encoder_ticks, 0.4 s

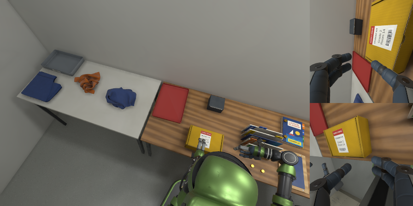R joints -11 4 93 72 -91 97, 455 31 203, -8 52 -85, 14 -84 -53, 41, tips 0 -29 146, 12 29 147, -12 29 147. L joints -3 -41 130 -7 -68 18, 364 256 201, 86 22 -47, -45 -12 -88, 39, tips 0 29 145, 12 -28 147, -12 -28 147. Torso joints 755. Base. Camera -17 338 1228, 40 28 -87, 56 -83 -1
1927,2098,3111,2867,1008,3156,41,0,-29,146,12,29,147,-12,29,147,2018,1581,3531,1971,1273,2257,39,0,29,145,12,-28,147,-12,-28,147,755,0,0,2048

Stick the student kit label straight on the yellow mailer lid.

done
